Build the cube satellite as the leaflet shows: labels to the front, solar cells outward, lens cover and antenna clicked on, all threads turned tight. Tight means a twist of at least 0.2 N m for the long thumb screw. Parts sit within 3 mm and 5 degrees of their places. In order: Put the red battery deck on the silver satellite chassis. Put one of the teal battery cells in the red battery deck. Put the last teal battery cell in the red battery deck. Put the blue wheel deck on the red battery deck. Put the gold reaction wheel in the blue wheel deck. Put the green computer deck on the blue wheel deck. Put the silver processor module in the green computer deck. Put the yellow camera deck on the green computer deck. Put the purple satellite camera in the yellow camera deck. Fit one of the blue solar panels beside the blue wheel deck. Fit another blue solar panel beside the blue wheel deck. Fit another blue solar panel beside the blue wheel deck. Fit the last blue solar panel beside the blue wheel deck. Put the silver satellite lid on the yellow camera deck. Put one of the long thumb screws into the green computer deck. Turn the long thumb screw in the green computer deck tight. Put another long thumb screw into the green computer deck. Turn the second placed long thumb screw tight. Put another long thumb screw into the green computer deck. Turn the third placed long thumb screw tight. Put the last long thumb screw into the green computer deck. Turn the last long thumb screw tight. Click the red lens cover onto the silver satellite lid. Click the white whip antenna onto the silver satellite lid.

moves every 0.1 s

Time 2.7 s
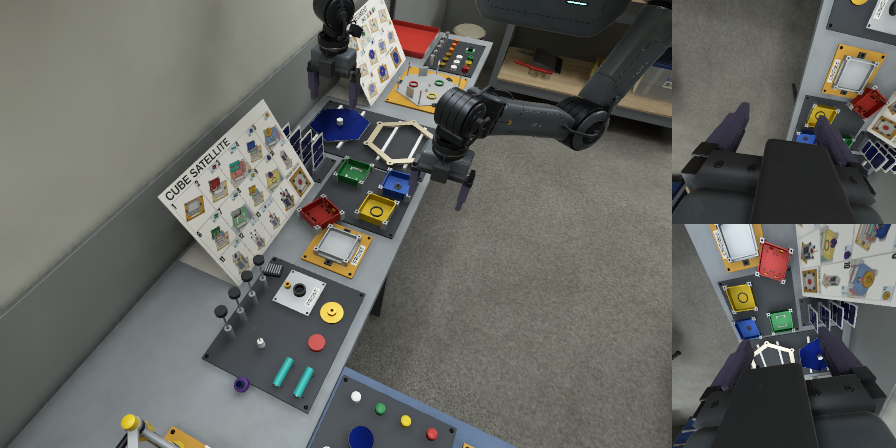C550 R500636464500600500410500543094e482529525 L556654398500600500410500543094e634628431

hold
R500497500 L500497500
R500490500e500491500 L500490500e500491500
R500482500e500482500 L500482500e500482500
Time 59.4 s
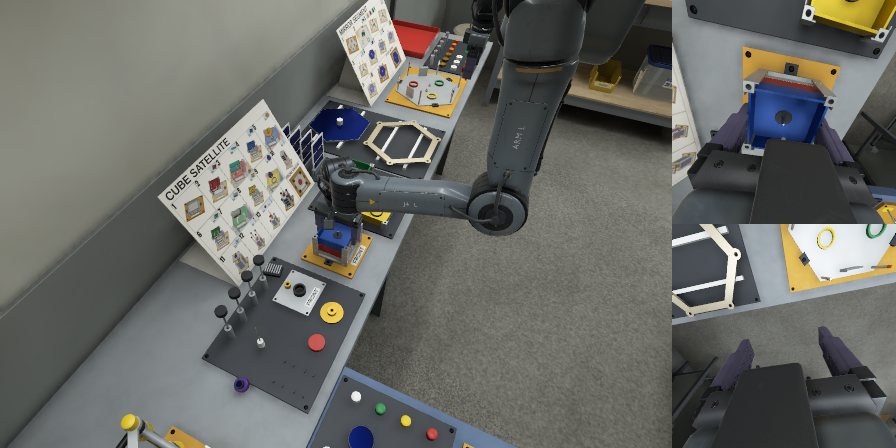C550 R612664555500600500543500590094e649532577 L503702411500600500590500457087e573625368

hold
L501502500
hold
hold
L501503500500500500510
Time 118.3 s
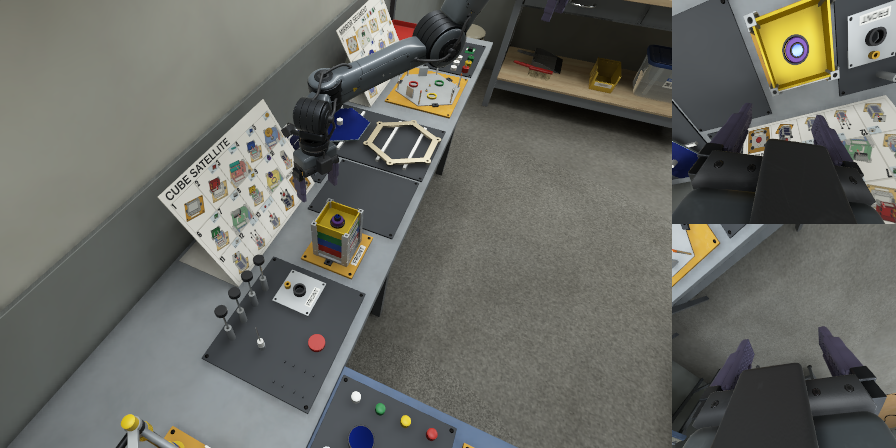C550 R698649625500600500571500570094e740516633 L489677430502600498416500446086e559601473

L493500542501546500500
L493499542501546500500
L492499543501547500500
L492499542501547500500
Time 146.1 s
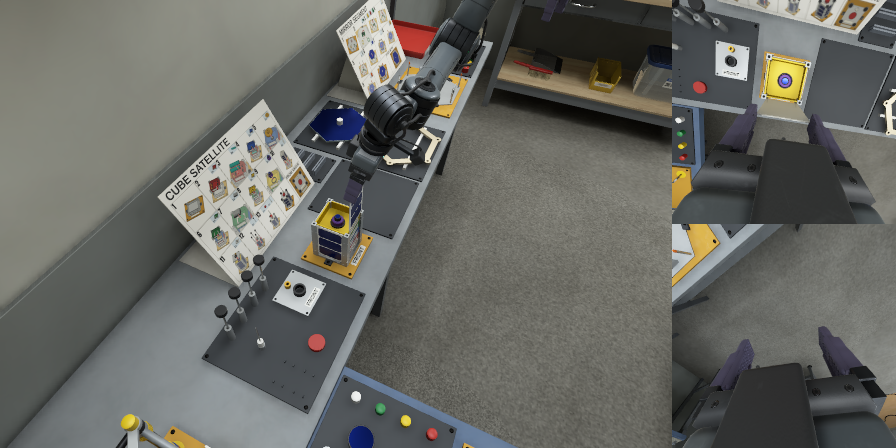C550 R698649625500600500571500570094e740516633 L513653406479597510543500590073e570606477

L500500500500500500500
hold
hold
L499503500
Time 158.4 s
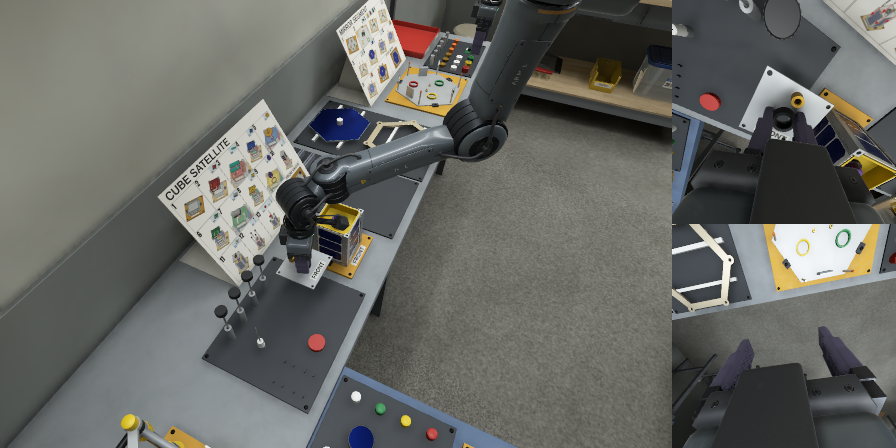C550 R617649565500600500542500591094e653516587 L484690382500600500510500600031e566611401

L514461521
L516465524
L520477531
L524490537
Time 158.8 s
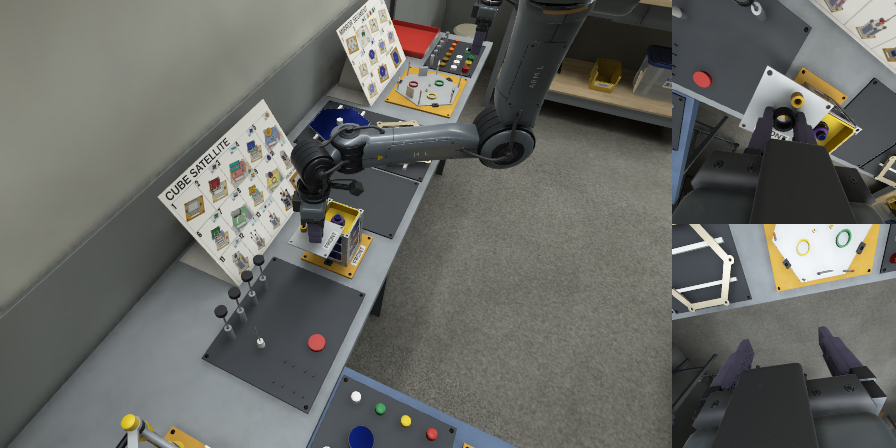C550 R617649565500600500542500591094e653516587 L492677394500600500509500600031e578611397

L526497540
L525500538
L520503529
L514506520
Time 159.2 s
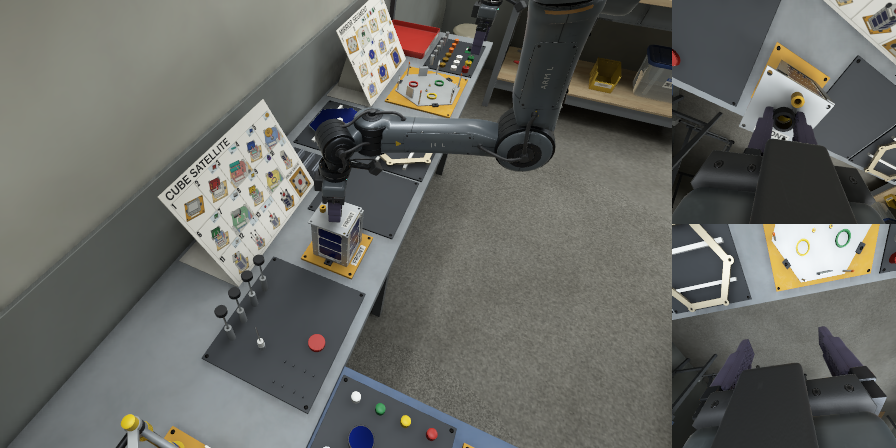C550 R617649565500600500542500591094e653516587 L502678409500600500509500600031e587610394

L507504511
hold
hold
hold
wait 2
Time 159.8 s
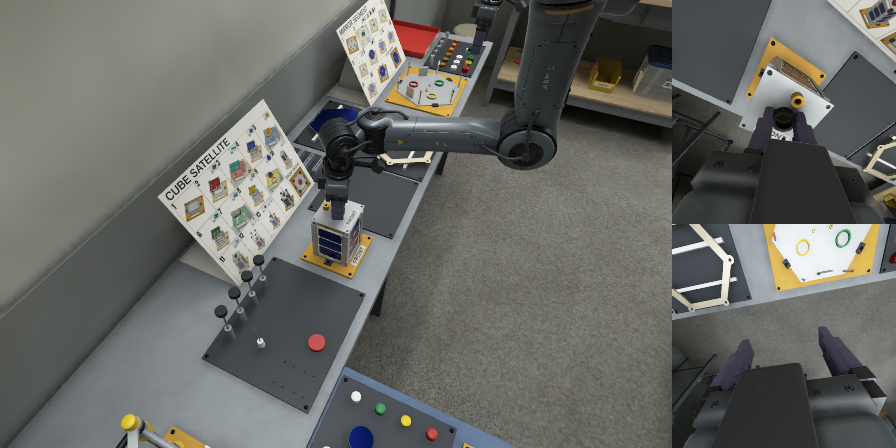C550 R617649565500600500542500591094e653516587 L503679411501600500509500600031e588610395

hold
L499502500
L499504500500500499500
L500504501
L500504500
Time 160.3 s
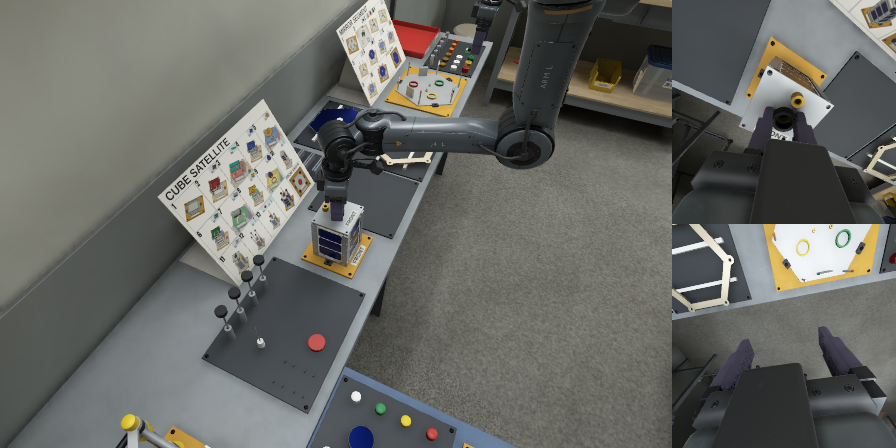C550 R617649565500600500542500591094e653516587 L503680411501600500509500600031e587610396

L500505500
L500504500
L500502500
hold
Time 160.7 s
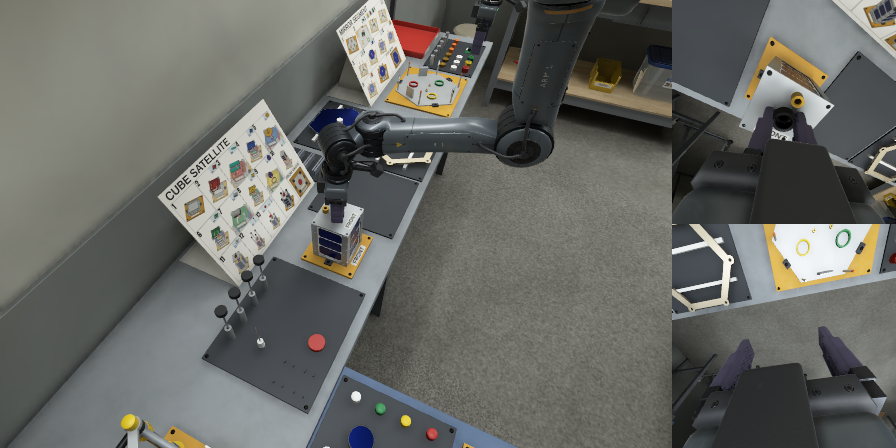C550 R617649565500600500542500591094e653516587 L503682411501600500510500600031e587610397

hold
L500501500500500500513
hold
hold
hold
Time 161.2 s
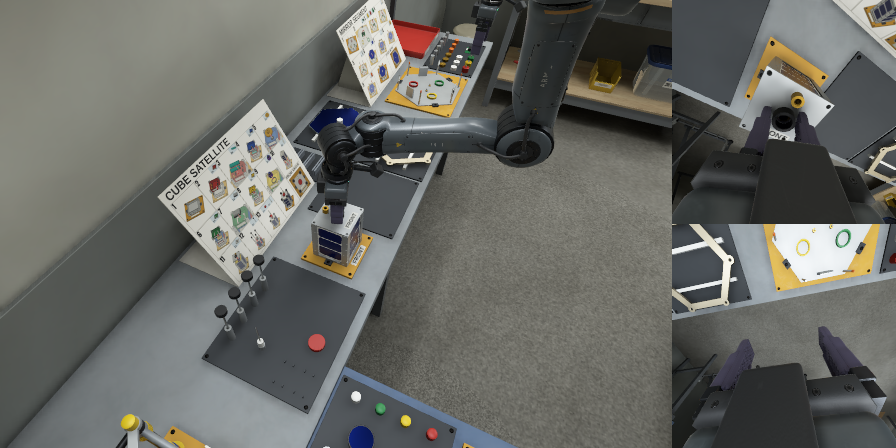C550 R617649565500600500542500591094e653516587 L503682411501600500510500600043e587610397

hold
hold
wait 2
L500487500
L497474498500502500500
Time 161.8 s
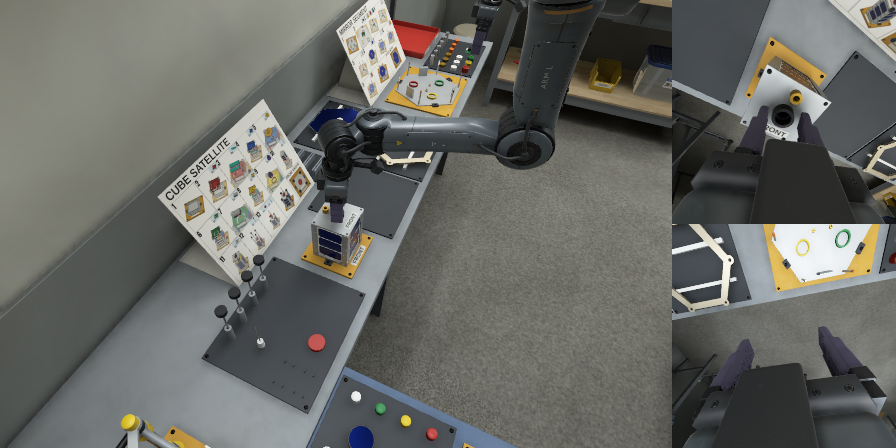C550 R617649565500600500542500591094e653516587 L502678411501600500510500599044e587610395

L485475488500509500500
L472484480500515500497
L464493476500519500500
L462502473500520500500
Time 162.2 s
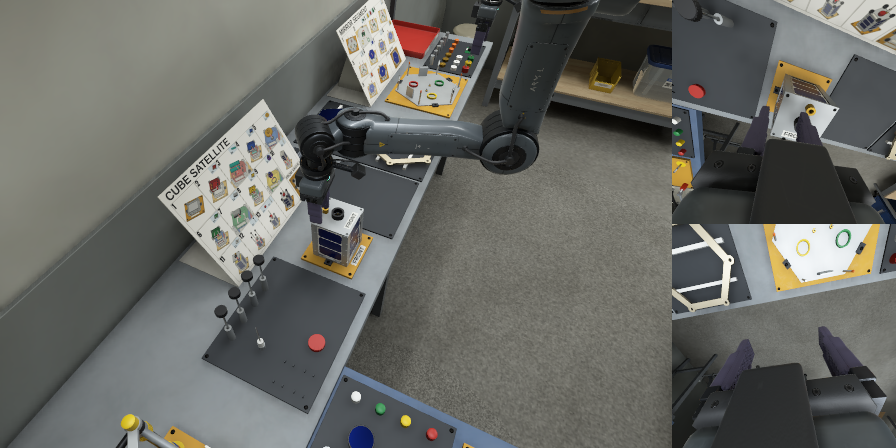C550 R617649565500600500542500591094e653516587 L490672402502600500534500594041e579611393

L462505472500521501500
L462505473500521501500
L461505472499521501500
L461505472499521501500
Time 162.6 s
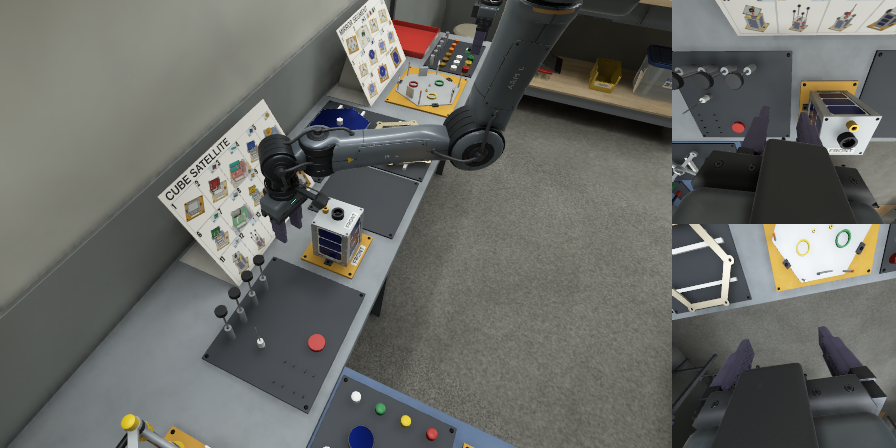C550 R617649565500600500542500591094e653516587 L472675389501600499562500578041e564611395

L462505472500521500497
L464506474500520500500
L472509480500515501500
L483512487500509501500
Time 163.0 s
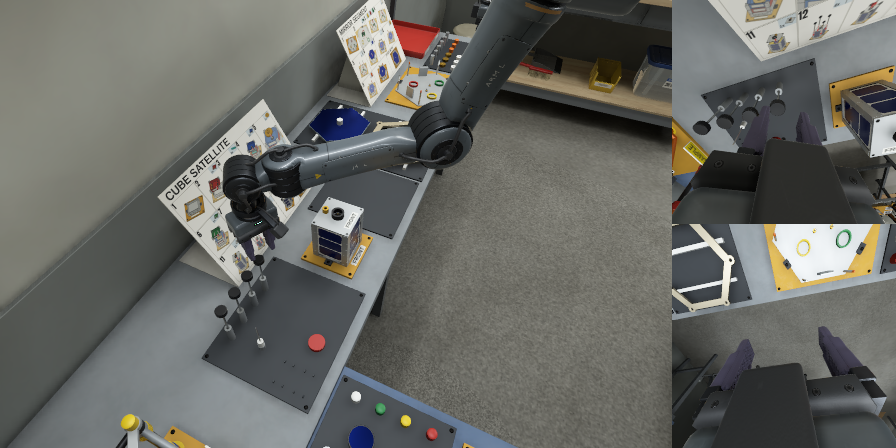C550 R617649565500600500542500591094e653516587 L458679380501600500581500559038e547607392

L492508494500505501500
hold
L500500500
hold
hold
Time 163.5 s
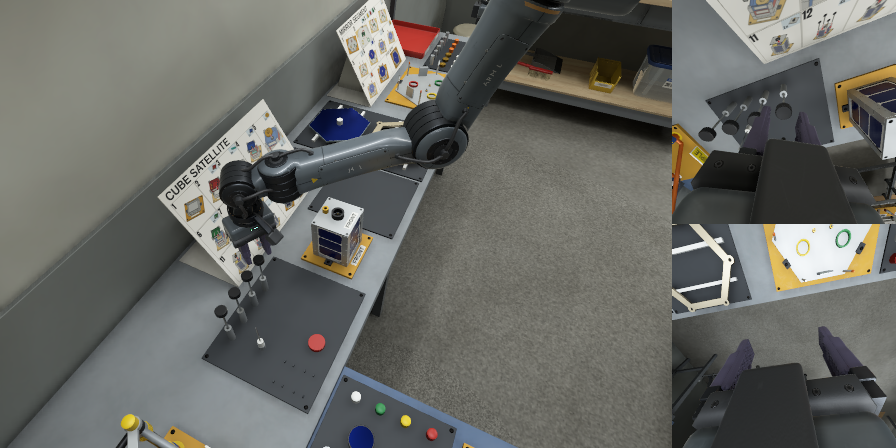C550 R617649565500600500542500591094e653516587 L457680379500600500582500557038e545606391

hold
hold
L500506500
L500511499
L501512499
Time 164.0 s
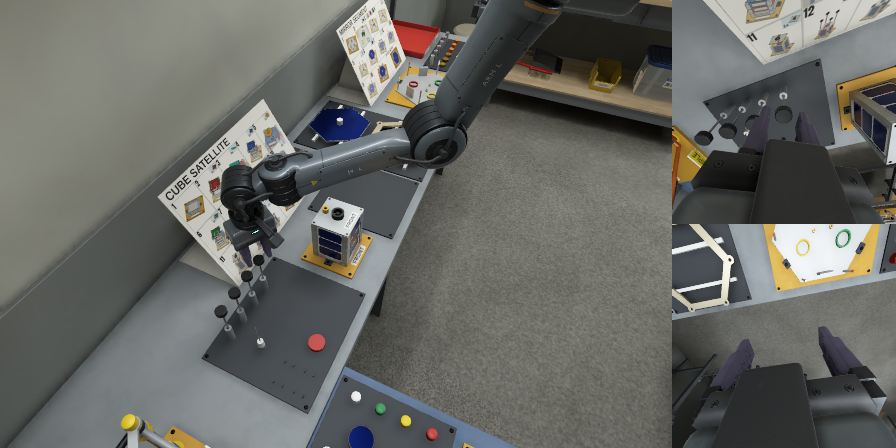C550 R617649565500600500542500591094e653516587 L457683378500600500582500557038e544606391

L500511499
L500507500
hold
hold
L501500500501500500462
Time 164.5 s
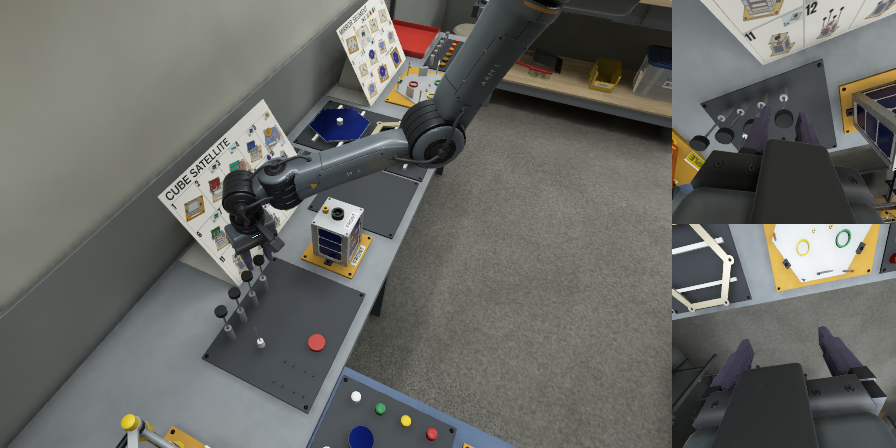C550 R617649565500600500542500591094e653516587 L457685378500600500582500557038e543606391

hold
hold
L499500500
hold
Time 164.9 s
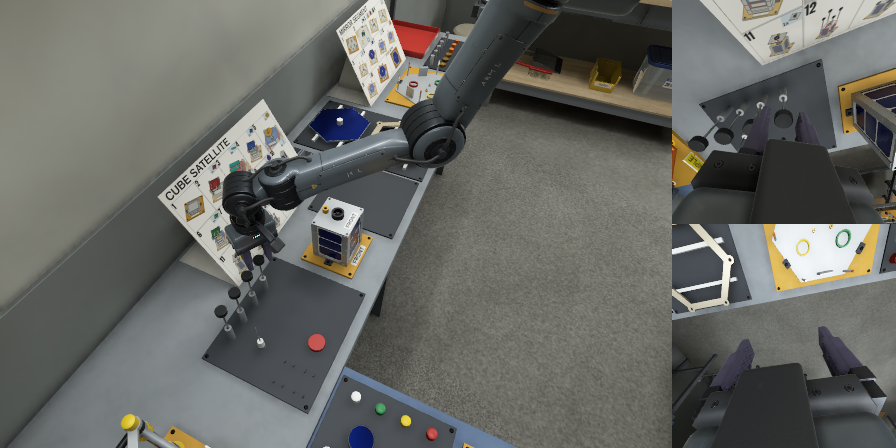C550 R617649565500600500542500591094e653516587 L457686378500600500582500557038e543606391

hold
hold
hold
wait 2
L500483500
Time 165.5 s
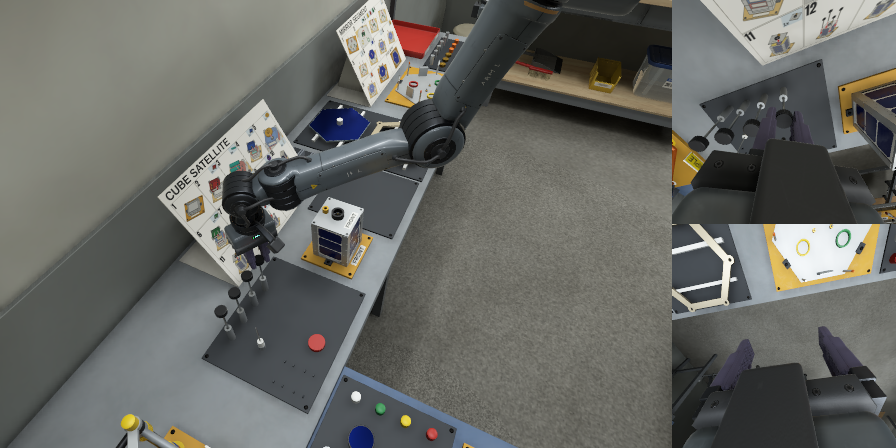C550 R617649565500600500542500591094e653516587 L457686378500600500582500557023e543606391

L500465500
L501455501
L504452504500502499500
L515457513500506499500
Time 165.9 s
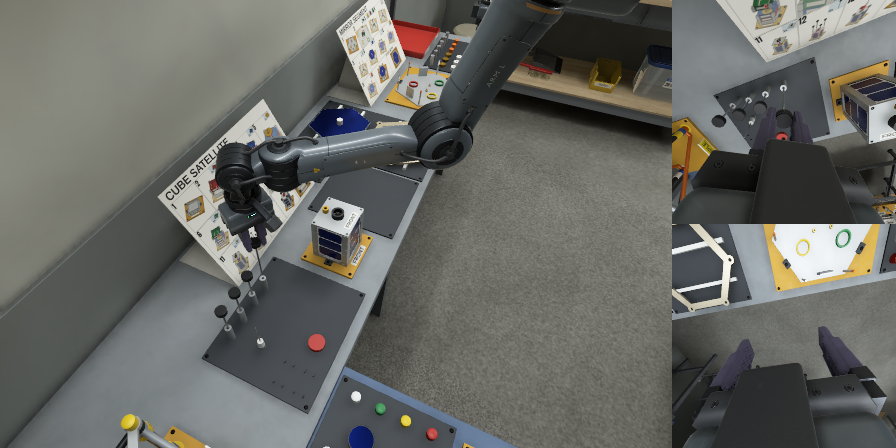C550 R617649565500600500542500591094e653516587 L458667379499600500583500556023e548607392

L526464522500511499500
L533471528500515499500e531508506
L535475530500516499500e533506506
L537477531500517499500
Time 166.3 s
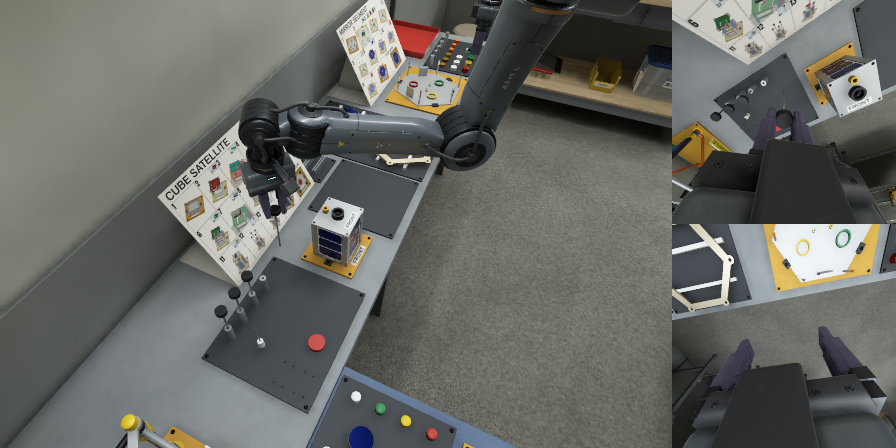C550 R617649565500600500542500591094e653516587 L471653390500600500593500538023e561610395

L537478531500517499500
L537482532501517499500
L535490531501516499500
L524507521500511499500
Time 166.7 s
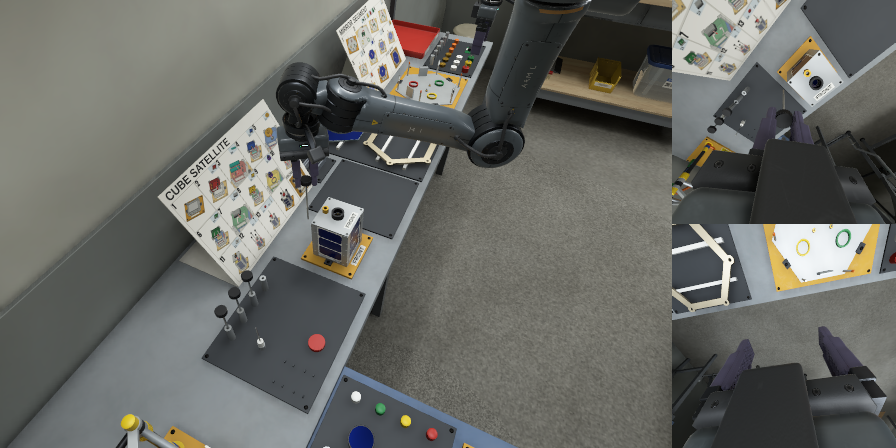C550 R617649565500600500542500591094e653516587 L487645404500600500599500513023e575611398

L512520510500505500500
L504515503
L501505501
hold
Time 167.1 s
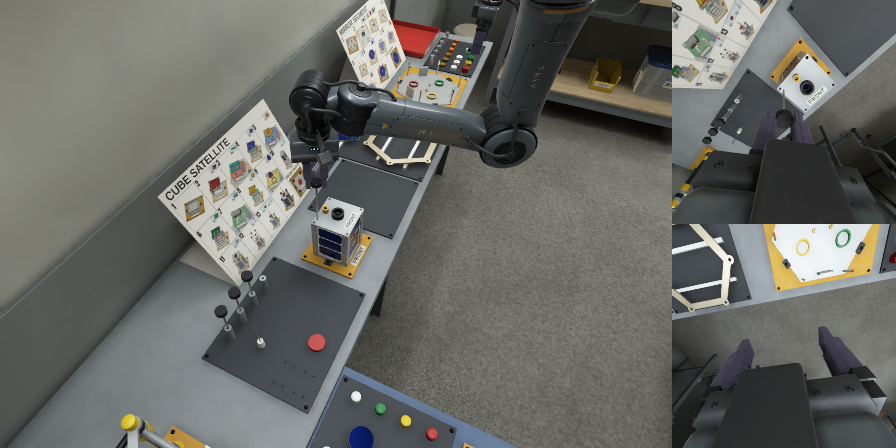C550 R617649565500600500542500591094e653516587 L490651406500600500600500509023e579611397

hold
hold
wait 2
L497501499
L494502499
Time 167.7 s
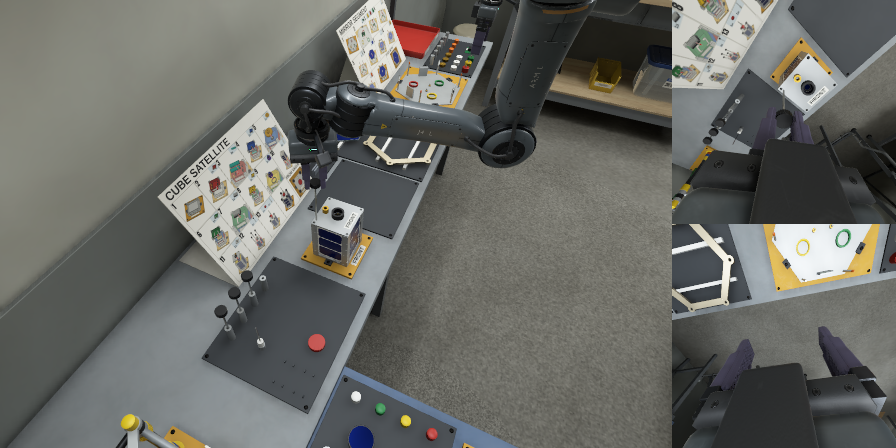C550 R617649565500600500542500591094e653516587 L489651406500600500600500509023e579611397

L495504499
L498506499
L500508500
L500508500
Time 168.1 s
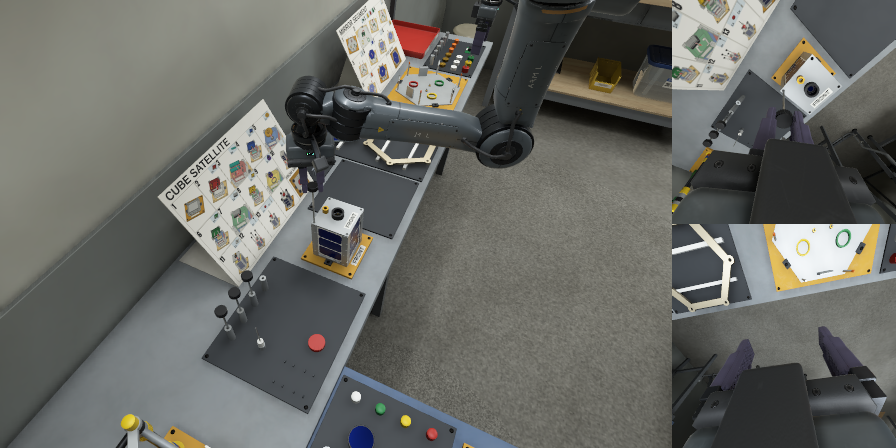C550 R617649565500600500542500591094e653516587 L488654406500600500600500509023e578611397

hold
hold
L500500500
hold
L500503500
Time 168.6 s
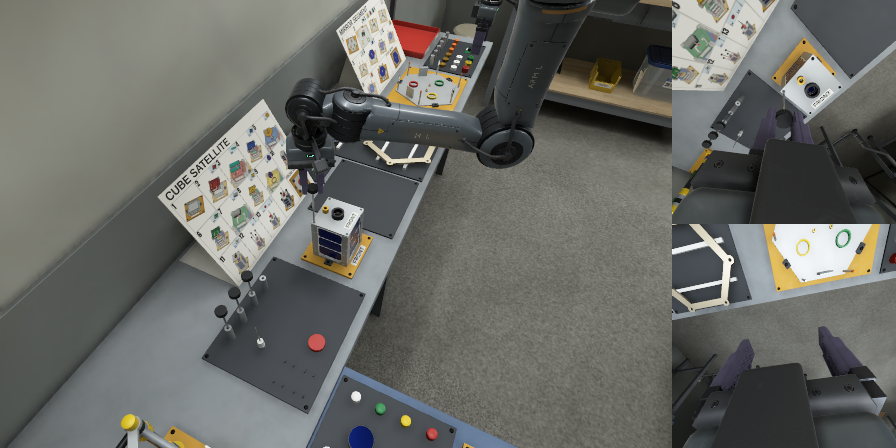C550 R617649565500600500542500591094e653516587 L488655406500600500600500509023e578611397

L500515500
L500529500
L500537499
L500538499
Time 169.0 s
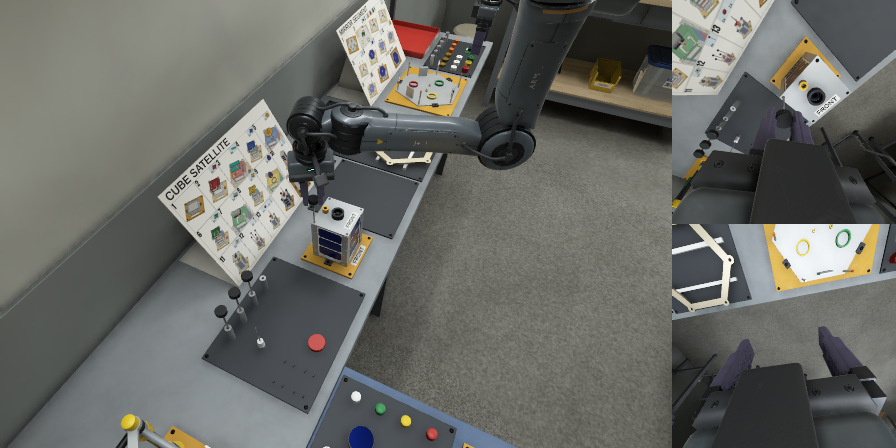C550 R617649565500600500542500591094e653516587 L488666405500600500600500509023e578611396

L500534500
L500529500
L500520500
L499511500
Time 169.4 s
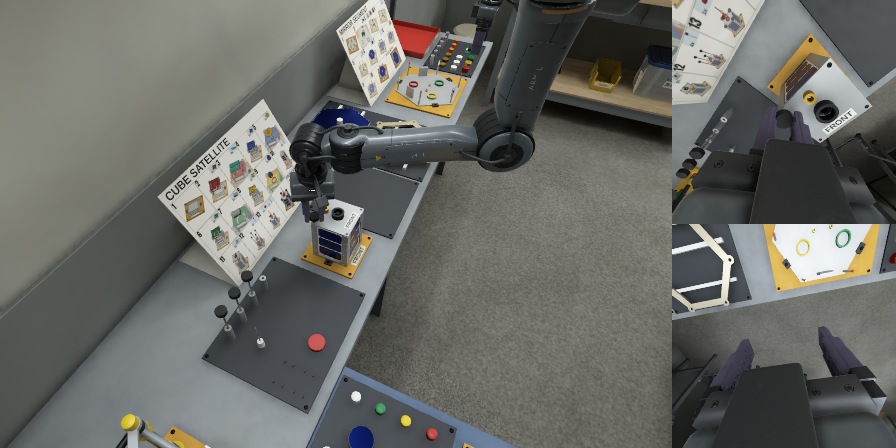C550 R617649565500600500542500591094e653516587 L488679405500600500600500509023e577611395

hold
L500501500
hold
hold
L500500500500521500500
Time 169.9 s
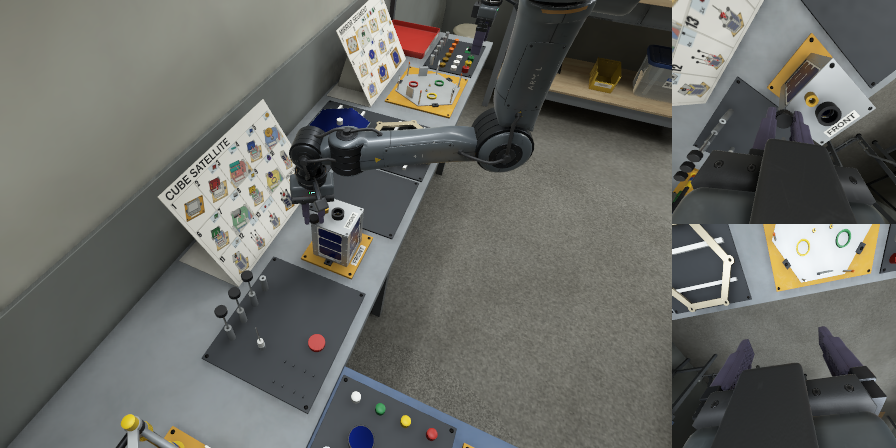C550 R617649565500600500542500591094e653516587 L488680405500600500600500504023e577611395

L500500500500542500500
L500500500500549500500
L500500500500549500500
L500500500500549500500
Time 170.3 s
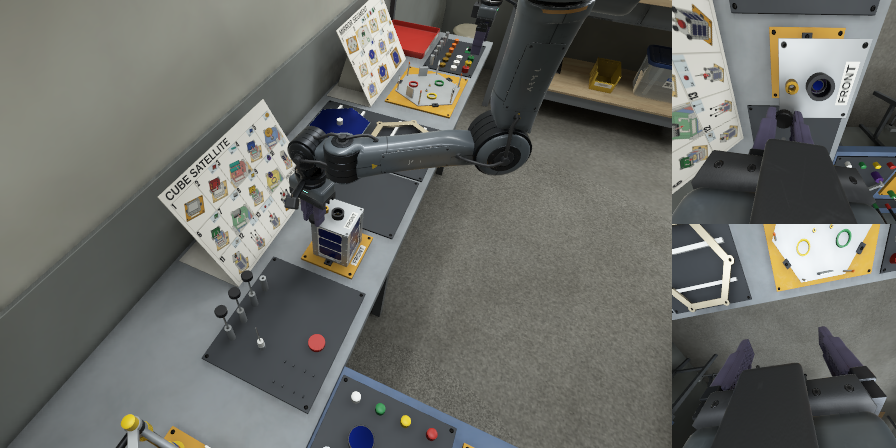C550 R617649565500600500542500591094e653516587 L488680405500600500576500435023e575611393

L500500500500549500500
L500500500500548500500e493500496
L500501500500548500500
L500500500500549500500
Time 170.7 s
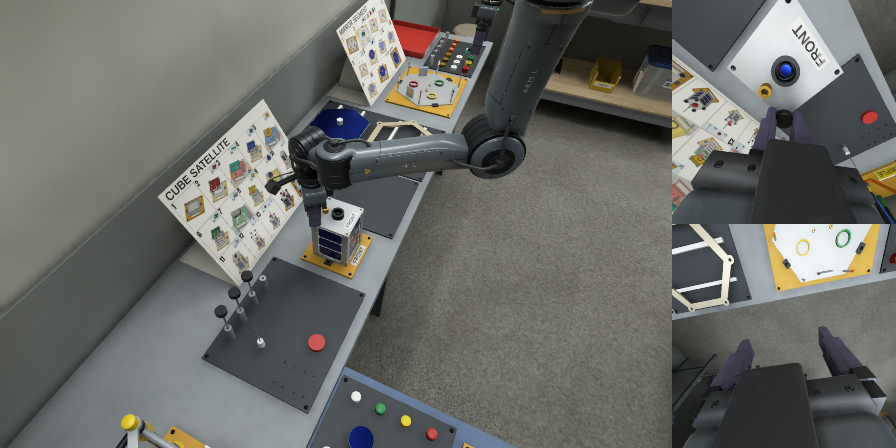C550 R617649565500600500542500591094e653516587 L488680405500600500510500401023e571611390

L500500500500548500500
L500501500501548500500
L500501500500549500500e485497487
L500501500500549500500
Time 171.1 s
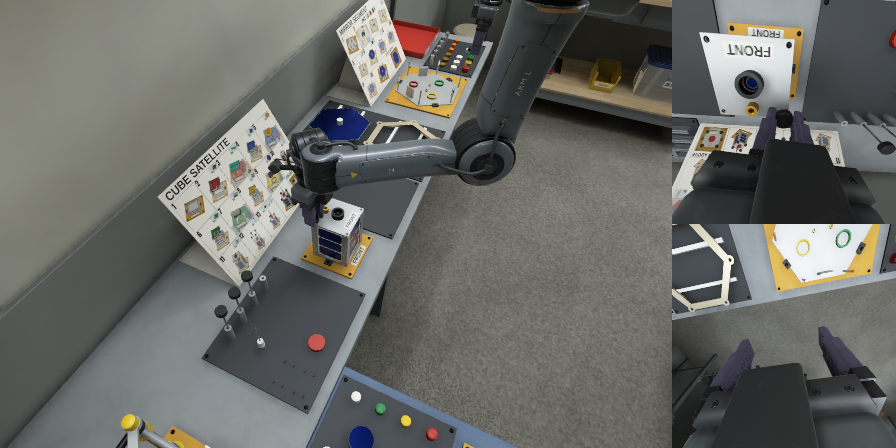C550 R617649565500600500542500591094e653516587 L488680405500600500439500421023e565610385

L500500500500548500500
L500500500500548500500e482492474
L500500500501545500510e479488469
L500501500500527500507
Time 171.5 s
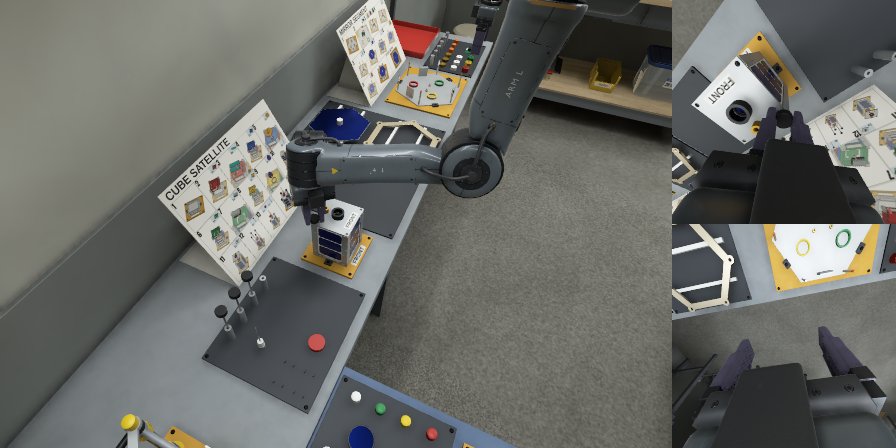C550 R617649565500600500542500591094e653516587 L488680405500600500403500477023e557607373

L500501500500509500500
hold
L500500500
hold
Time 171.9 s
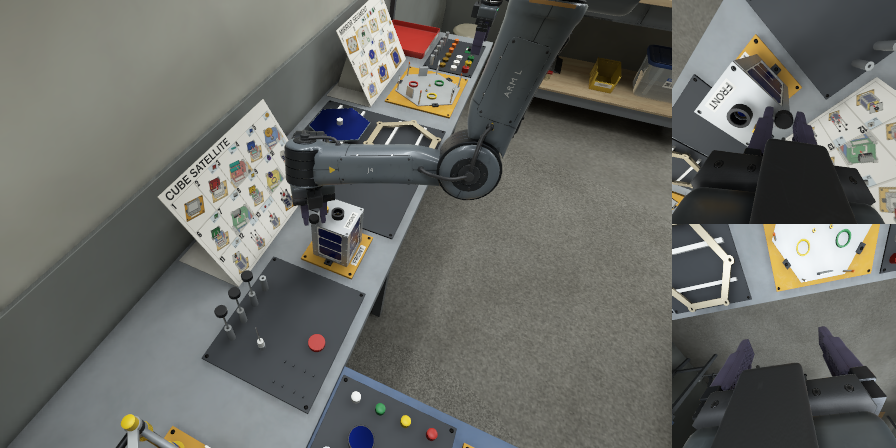C550 R617649565500600500542500591094e653516587 L488680405500600500402500480030e555606371

L500500500500496500500e497499498
L500500500500478500500e499500500
L499499500500458500500e509506514
L500500501500450500500e518510528
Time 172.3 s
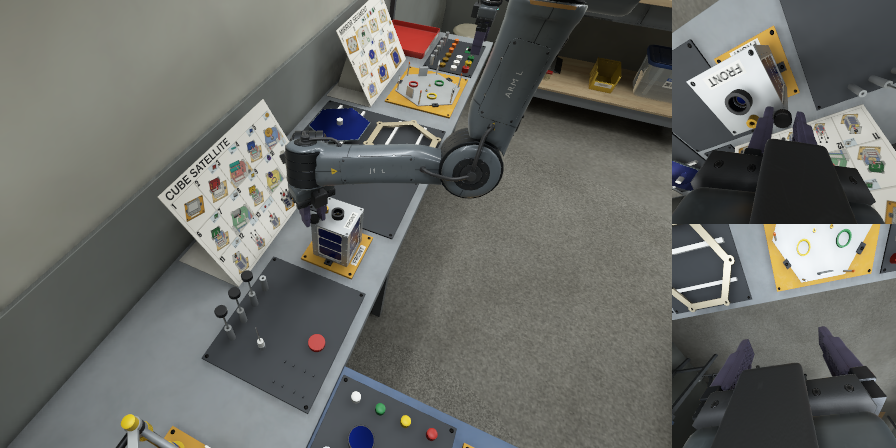C550 R617649565500600500542500591094e653516587 L488680405500600501419500441030e557607374

L501501501500449500500
L500501500499449500500e520508526
L500500499499449500500
L501500500500449500500
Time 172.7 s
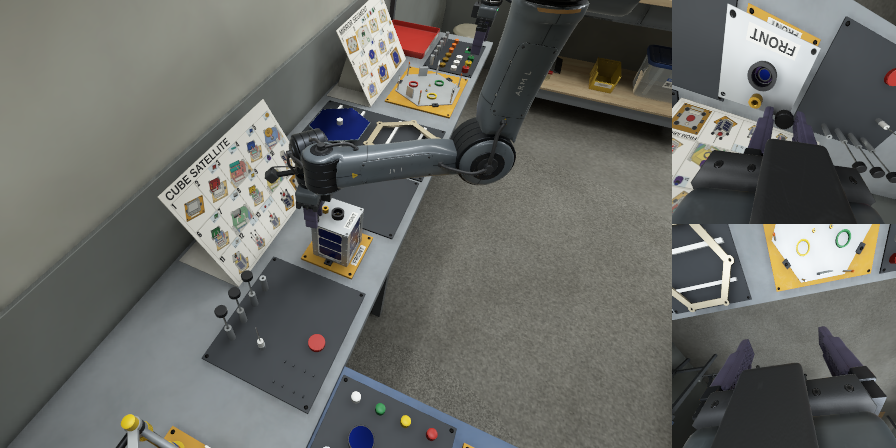C550 R617649565500600500542500591094e653516587 L488680406500600501485501401030e565611386

L500500499499449500500
L499499500499449500500
L500499501499450500500
L500500500500450500500
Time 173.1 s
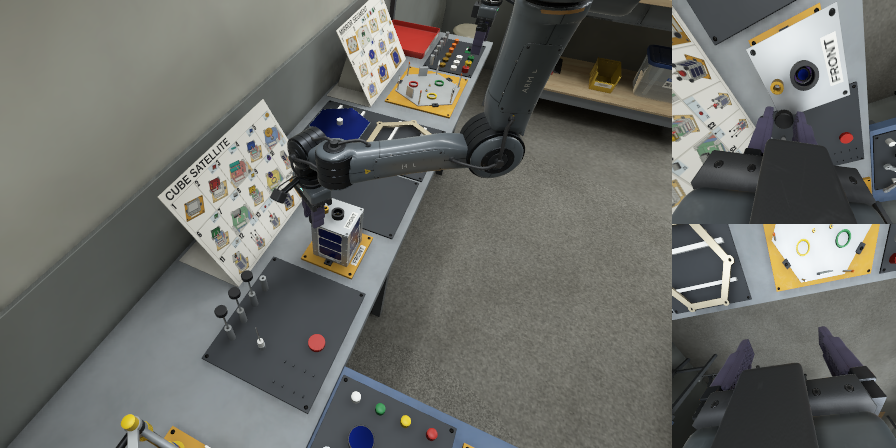C550 R617649565500600500542500591094e653516587 L488680406501600500560500420030e571611391

L500500500500450501500
L500500500499449500500
L500500500499449500500
L499500500499449500500
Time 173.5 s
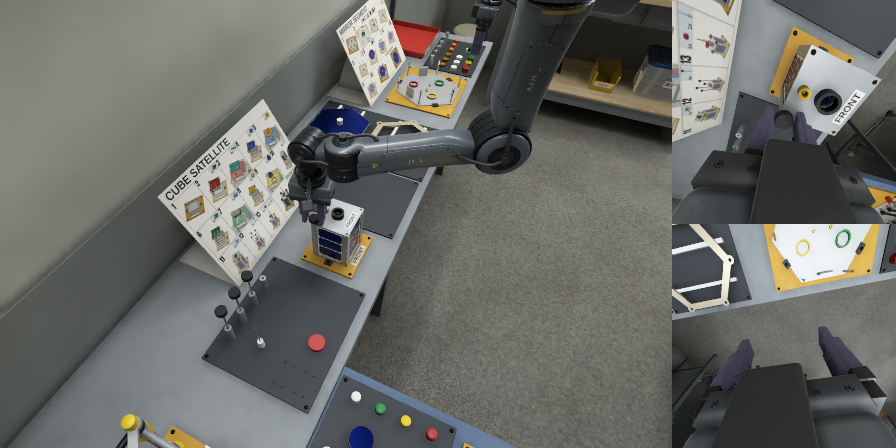C550 R617649565500600500542500591094e653516587 L488680405500600500599500487030e575611393

L500500500500450500500
L500500500500450500500
L501500500499449500500
L500500500499449500500
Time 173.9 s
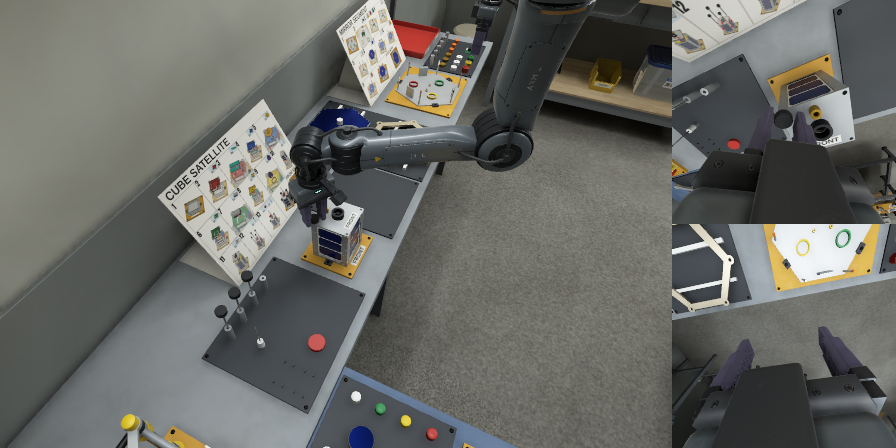C550 R617649565500600500542500591094e653516587 L488680405501600500579499561030e577611395

L500500500499450500500
L499500500500450500500
L500500500500449500500
L500500500499449500500
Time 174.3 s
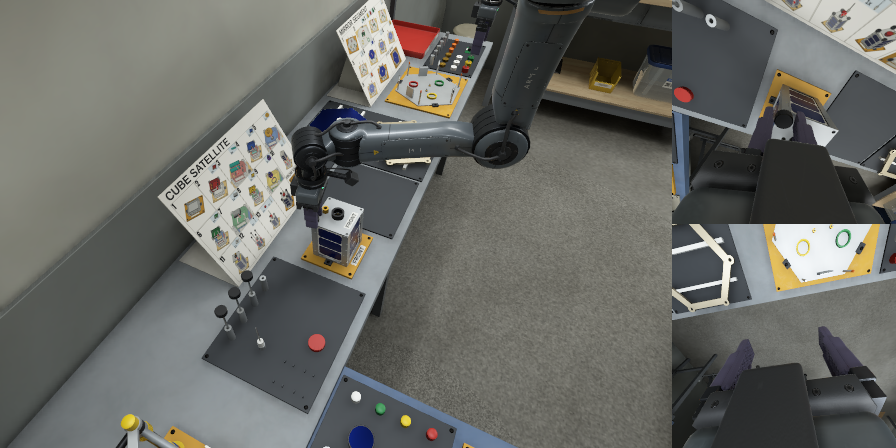C550 R617649565500600500542500591094e653516587 L488680405500600500512500599030e577611397

L500500500499450500500
L500500500500450500500
L500500501500449500500
L500500500500449500500e488499511
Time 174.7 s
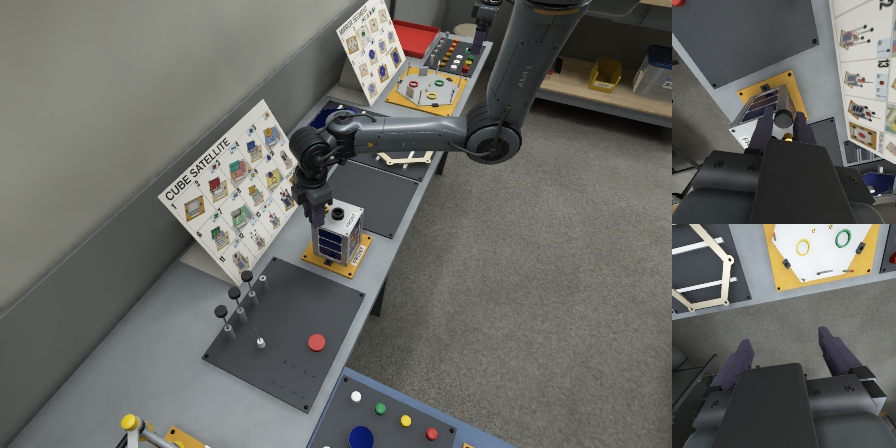C550 R617649565500600500542500591094e653516587 L488680405500600500438500578030e574611400

L499500500500450500500
L499500500500450499500
L501500500499453499500
L500500500499471500500
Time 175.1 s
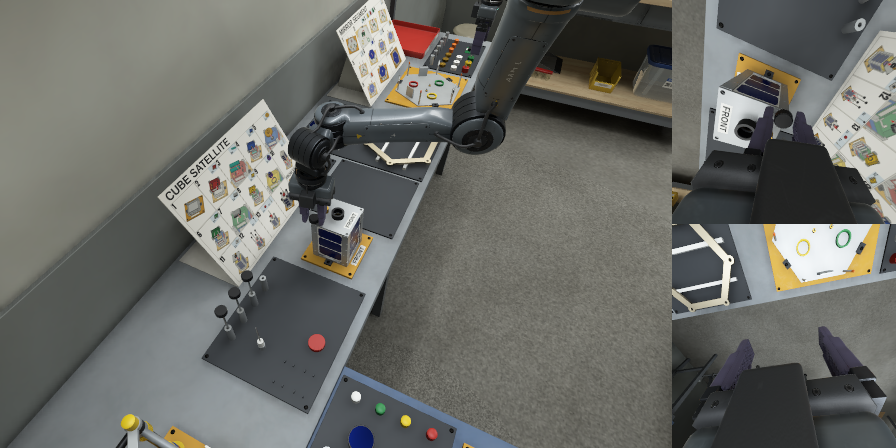C550 R617649565500600500542500591094e653516587 L488680405500600500402500518030e569611407

hold
hold
L500500499500500500470
hold
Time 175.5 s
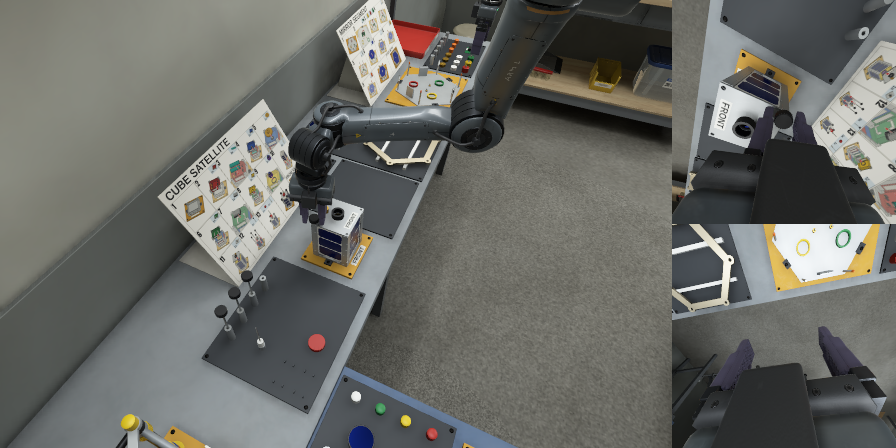C550 R617649565500600500542500591094e653516587 L488680405500600500401500515030e568611408

hold
hold
hold
hold
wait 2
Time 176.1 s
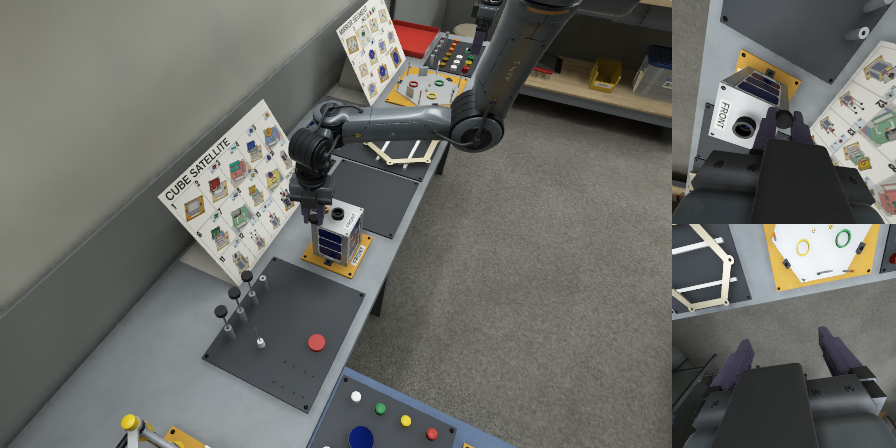C550 R617649565500600500542500591094e653516587 L488680405500600500401500515023e568611408

L500500500500522500500
L500500500500544500500
L500500500500551500500
L500500500500552500500
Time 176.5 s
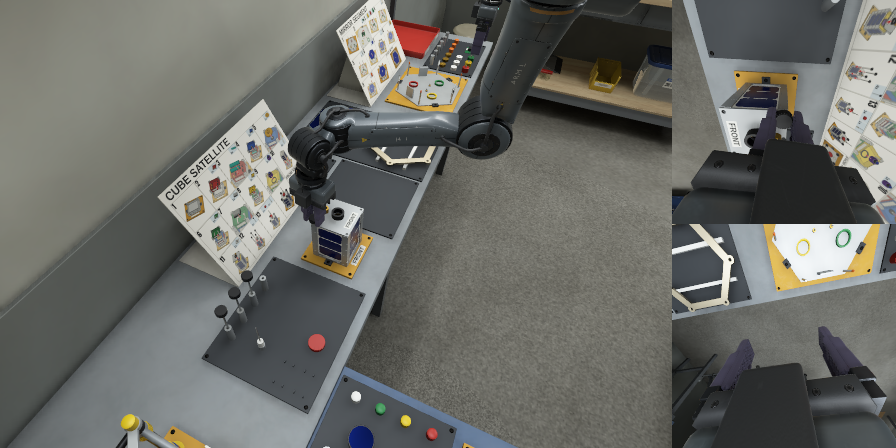C550 R617649565500600500542500591094e653516587 L488680405500600500422500562023e571611403

L500500500500552500500
L500500500500552500500
L500500500500552500500
L500500500500552500500
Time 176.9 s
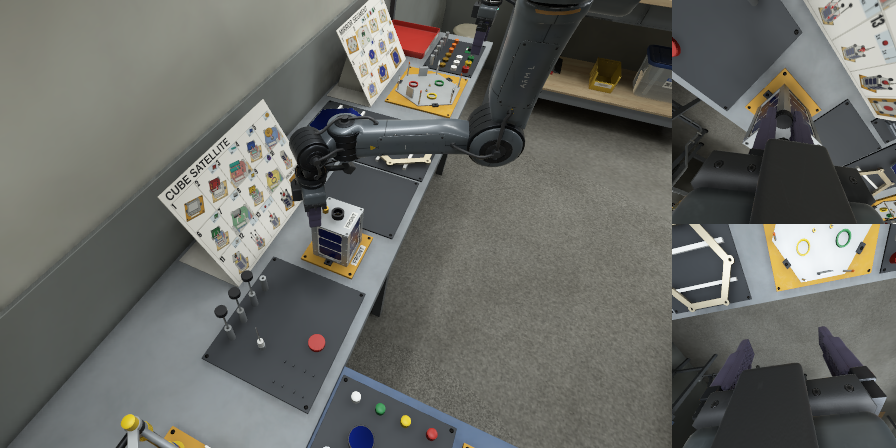C550 R617649565500600500542500591094e653516587 L488680405500600500490500599023e575612398

L500500500500551500500
L500500500500551500500
L500500500500551500500
L500500500500551500500
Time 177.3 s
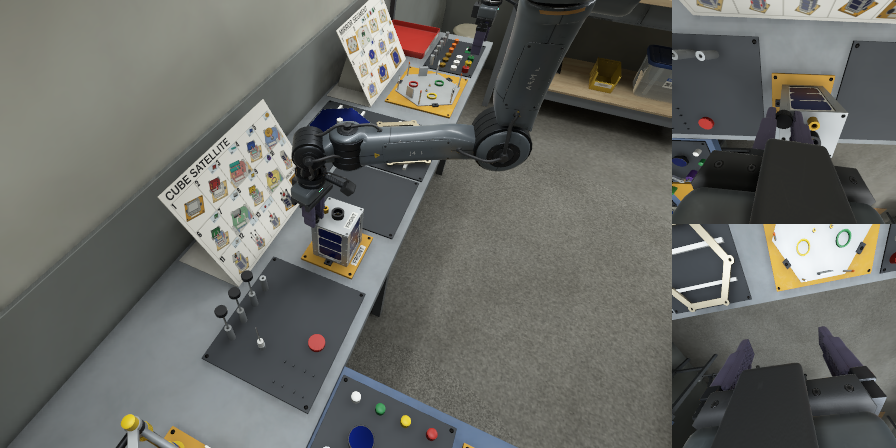C550 R617649565500600500542500591094e653516587 L488680405500600500564500577023e577612396

L500500500501551500500
L500500500501551500500
L500500500500551500500
L500500500500551500500
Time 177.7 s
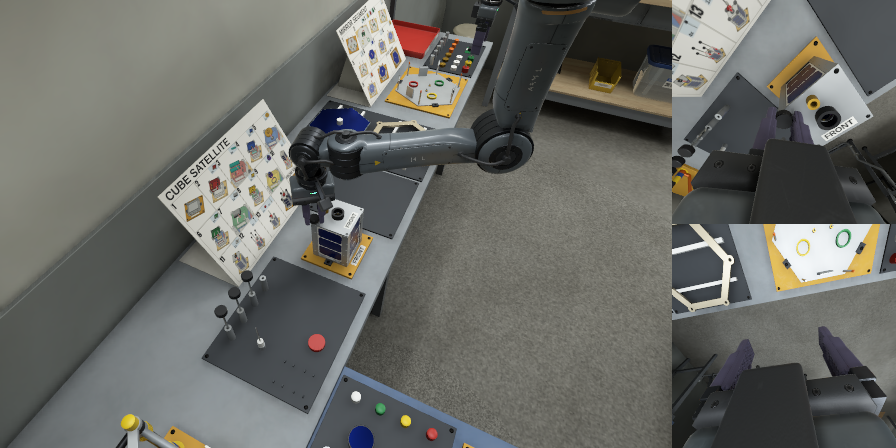C550 R617649565500600500542500591094e653516587 L488680405500600500600500508023e576612394

L500500500500551500500
L500500500500550500500
L500500500500550500500
L500500500500551500500
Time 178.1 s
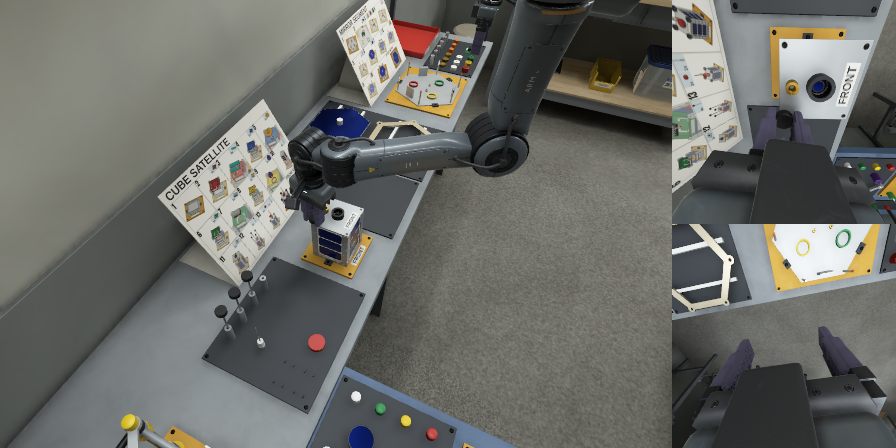C550 R617649565500600500542500591094e653516587 L488680405500600500576500435023e573611391

L500500500500551500500
L500500500500551500500e489498492
L500500500500551500500
L500500500500550500500
